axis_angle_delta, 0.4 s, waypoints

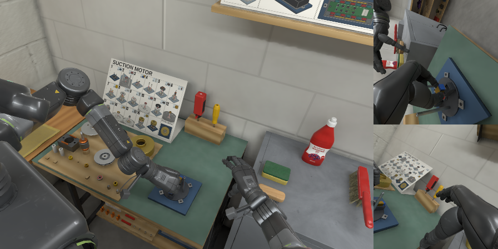R 558 -184 152, 33 56 -76, 49 59 64, 96, tips 15 -12 123, 21 106 124, 4 106 125, -13 107 122, -28 104 102. L 445 -26 62, 49 10 -87, -21 98 0, 3, tips 16 -34 125, 16 -58 126, 7 -45 63, -10 -43 56, -22 -42 51. Base. Camera -17 -388 868, 63 44 -64, 62 -79 7

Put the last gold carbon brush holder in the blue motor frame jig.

right position: 0.0 0.0 0.0; thumb: 0.0 0.0 0.0; ring: 0.0 0.0 0.0
left position: 0.2 0.0 -0.5; rotation: 0.10 -0.10 -0.99 1.8; gripper: 0.1; thumb: 0.1 -1.2 -0.3; index: 0.3 1.2 -0.4; middle: 0.0 0.0 0.0; ring: 0.0 0.0 0.0; little: 0.1 0.1 0.0
base: 0.0 0.0 0.0
